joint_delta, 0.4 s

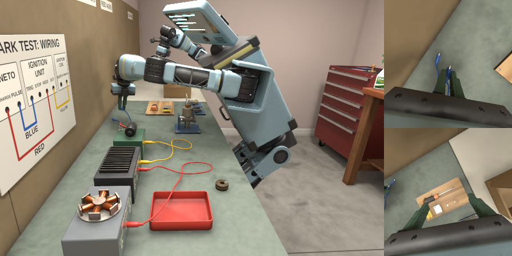R joints 151 74 -86 121 -80 103 -118, 433 -365 241, 27 -3 -96, -23 -97 -3, 94. L joints 131 -2 -100 62 97 -77 -2, 605 -62 71, 14 -8 -99, -90 -43 -9, 11. Torso joints 323. Base. Camera 347 1191 436, -8 -93 -35, -100 7 4

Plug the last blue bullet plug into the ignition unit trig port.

R450358453455469424732483 L567614522604533443639489 T499 B500500500
